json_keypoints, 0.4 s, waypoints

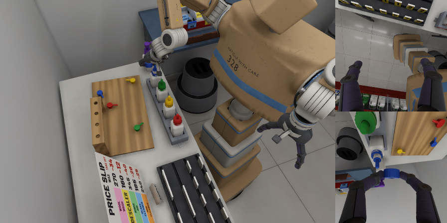R 321 -356 1076, -3 -55 -83, 94 -30 16, 29, tips 0 -22 146, 0 23 146. L 248 290 1206, 0 0 -100, 0 -100 0, 126, tips 0 75 146, 0 -74 147. Base. Camera 717 364 1876, -32 -46 -83, -82 57 0
{"right": {"points": [325.4, -290.2, 1175.8, 298.3, -349.1, 1071.9, 344.3, -363.6, 1079.6], "thumb": [0.0, -22.0, 145.9], "index": [0.0, 23.4, 146.4]}, "left": {"points": [247.7, 289.9, 1325.6, 247.6, 216.8, 1205.6, 247.5, 362.9, 1205.6], "thumb": [0.0, 74.6, 146.0], "index": [0.0, -74.0, 146.6]}, "base": [0.0, 0.0, 0.000]}

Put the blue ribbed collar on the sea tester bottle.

{"right": {"points": [279.0, -277.6, 1128.2, 261.8, -372.0, 1054.2, 295.7, -372.3, 1054.4], "thumb": [0.0, -6.5, 140.7], "index": [0.0, 0.6, 137.7]}, "left": {"points": [248.1, 291.4, 1325.1, 248.1, 218.1, 1205.3, 248.0, 364.2, 1205.0]}, "base": [-0.1, 0.0, 0.000]}
